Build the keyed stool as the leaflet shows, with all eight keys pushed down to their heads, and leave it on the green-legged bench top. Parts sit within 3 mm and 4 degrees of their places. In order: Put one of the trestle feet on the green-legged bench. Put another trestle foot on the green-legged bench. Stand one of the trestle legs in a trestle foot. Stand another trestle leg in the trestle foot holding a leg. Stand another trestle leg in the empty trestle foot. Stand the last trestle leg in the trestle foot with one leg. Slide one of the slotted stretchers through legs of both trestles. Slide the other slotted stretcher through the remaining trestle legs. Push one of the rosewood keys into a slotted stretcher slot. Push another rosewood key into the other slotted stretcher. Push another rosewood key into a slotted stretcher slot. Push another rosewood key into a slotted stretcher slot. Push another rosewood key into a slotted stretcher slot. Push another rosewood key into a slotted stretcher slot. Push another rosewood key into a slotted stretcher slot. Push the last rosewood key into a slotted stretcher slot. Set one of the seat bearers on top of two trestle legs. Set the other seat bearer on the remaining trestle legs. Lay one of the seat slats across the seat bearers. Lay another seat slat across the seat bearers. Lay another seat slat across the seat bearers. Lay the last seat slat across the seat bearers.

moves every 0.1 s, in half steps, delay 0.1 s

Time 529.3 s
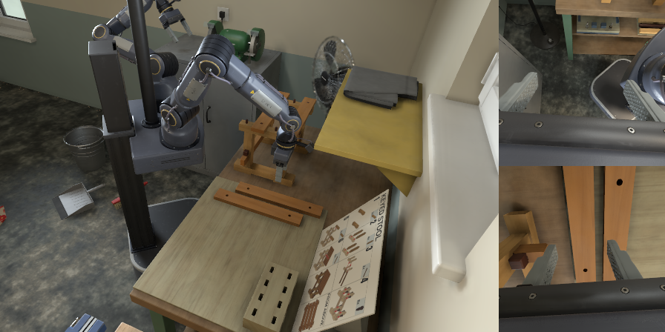C538 R542699489499600500462500407063e484589482 L432641670555579473456500410110e342640659

hold
R500498500
R500504500
R502526499
R502554499499500498500
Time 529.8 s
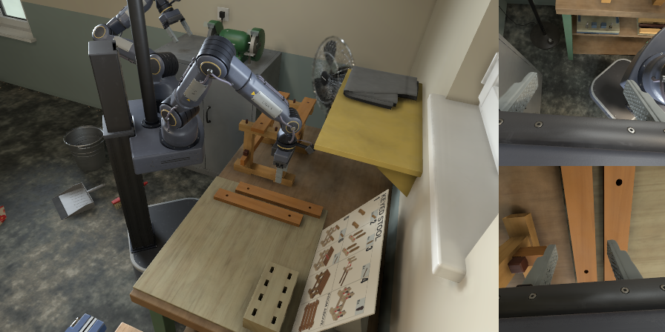C538 R543700489499600500462500407063e485589482 L432641670555579473456500410110e342640659

R502576499
R502584499
R502582499
R502574499
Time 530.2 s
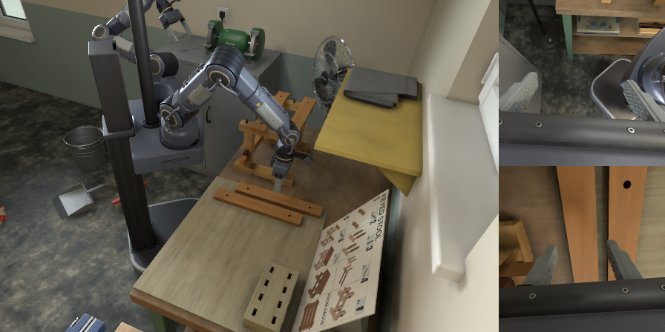C538 R543715489500600500462500407063e495598479 L432641670555579473456500410110e342640659

R500562500e531540488
R498550501
R497530500
R499510498
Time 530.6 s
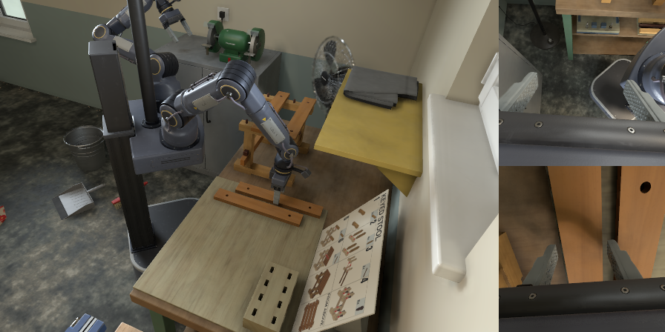C538 R543728489500600500462500407063e500605477 L432641670555579473456500410110e342640659

hold
R500498500500500500460
R500498500500500500460
R500498500500500500460
hold
